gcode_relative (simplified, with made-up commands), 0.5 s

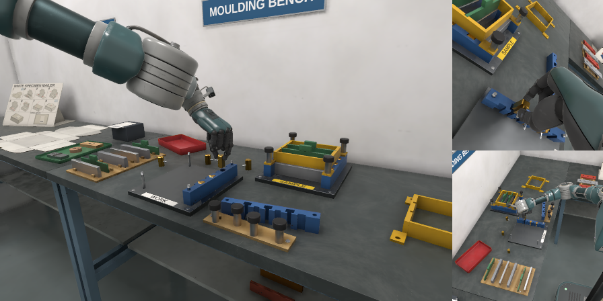R 562 -287 97, 0 -1 -100, -2 -100 1, 4, tips 15 34 124, 16 62 125, 6 45 63, -10 42 56, -22 42 51. Base. Camera -46 -713 347, 79 53 -30, 54 -84 -3

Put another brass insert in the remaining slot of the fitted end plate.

G91 G1 X0.6 Y0.9 Z-15.8 A-0.8 B0.3 C-1.3 S0.0
M100 (thumb) 1.2 -0.8 1.2
M100 (ring) 0.5 1.5 -1.7
